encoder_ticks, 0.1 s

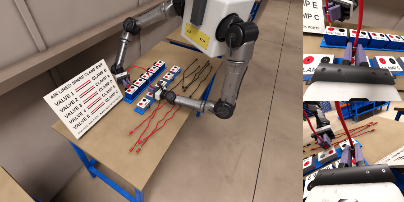R joints 59 39 -115 68 12 64 -143, 462 -169 122, -10 99 -10, 99 10 0, 12. L joints 2 19 -58 95 131 -8 60, 320 -88 94, 43 -90 -10, -90 -43 0, 12. Torso joints 552. Base. Camera 716 713 885, -31 -63 -71, -90 44 1
2720,2494,743,2820,2182,2777,424,12,2076,2263,1382,3129,3538,1959,2731,12,552,0,0,2048

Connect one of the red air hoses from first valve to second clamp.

2711,2490,747,2811,2183,2784,417,0,2054,2248,1411,3111,3535,1926,2712,0,552,0,0,2048
